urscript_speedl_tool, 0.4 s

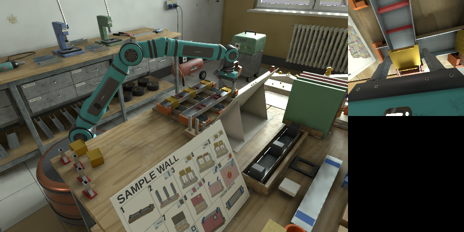R 305 591 1225, 1 100 0, -72 0 70, 78. Base. Camera 664, -2 53 85, 100 4 0

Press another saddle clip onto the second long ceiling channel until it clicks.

speedl(in_tool([0.138, 0.015, -0.059, 0.00, 0.00, 0.00]), a=5)
rq_move(67)
set_base([0.000, 0.000, 0.000])
